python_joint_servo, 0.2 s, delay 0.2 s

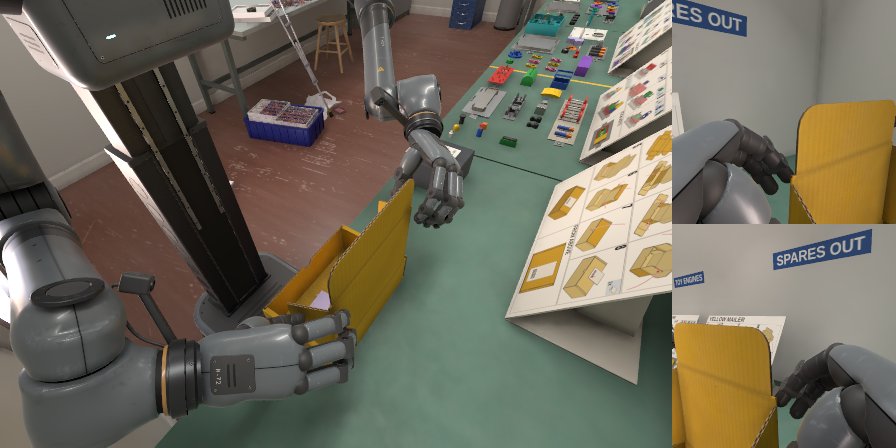R joints -2 14 6 108 75 -67 -17, 527 -158 991, 1 74 -67, 88 31 36, 48, tips 17 14 124, 26 79 125, 6 79 125, -15 79 121. L joints 23 63 -60 111 43 2 54, 527 72 991, 2 -75 -66, -89 28 -35, 48, tips 16 -14 124, 26 -79 125, 6 -79 125, -15 -79 121. Torso joints 788. Base. Camera 664 -266 1347, -45 51 -73, 80 60 -6
right.servo_j([-0.027, 0.238, 0.106, 1.882, 1.302, -1.166, -0.302])
right.gripper.move(0.048)
right.move_thumb(0.017, 0.014, 0.124)
right.move_index(0.026, 0.079, 0.125)
right.move_middle(0.006, 0.079, 0.125)
right.move_ring(-0.015, 0.079, 0.121)
left.servo_j([0.409, 1.094, -1.049, 1.940, 0.747, 0.034, 0.939])
left.gripper.move(0.048)
left.move_thumb(0.016, -0.014, 0.124)
left.move_index(0.026, -0.079, 0.125)
left.move_middle(0.006, -0.079, 0.125)
left.move_ring(-0.015, -0.079, 0.121)
torso.move(0.788)
base.move(0.000, 0.000, 0.000)

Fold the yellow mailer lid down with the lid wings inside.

right.servo_j([-0.064, 0.209, 0.050, 1.907, 1.281, -1.108, -0.333])
right.move_index(0.026, 0.078, 0.125)
right.move_middle(0.006, 0.080, 0.125)
right.move_ring(-0.016, 0.080, 0.121)
left.servo_j([0.333, 0.984, -0.986, 1.931, 0.684, -0.017, 0.886])
left.move_thumb(0.017, -0.015, 0.124)
left.move_ring(-0.016, -0.080, 0.121)
